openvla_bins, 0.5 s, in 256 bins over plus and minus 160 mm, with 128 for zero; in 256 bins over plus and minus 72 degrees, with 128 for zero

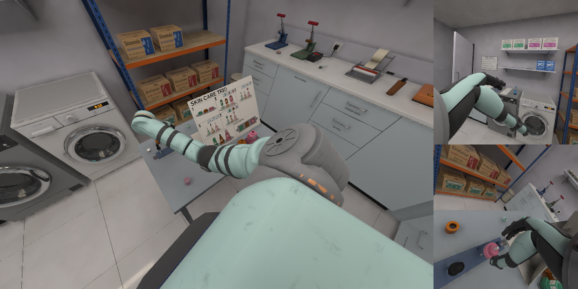R -247 -45 738, 0 62 78, 38 -72 58, 47, tips 12 9 105, 20 69 105, 5 69 105. L -518 288 3, -9 -40 91, 91 35 24, 81, tips 13 10 103, 18 -89 104, 3 -89 105. Base. Head -49 51. Camera 656, 1 -63 -78

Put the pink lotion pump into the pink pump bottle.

129 140 143 128 127 128 133 128 133 127 128 126 128 128 127 127 128 128 128 128 128 128 255 128 128 128 128 128 128 128 128 128 128 128 128 128 128
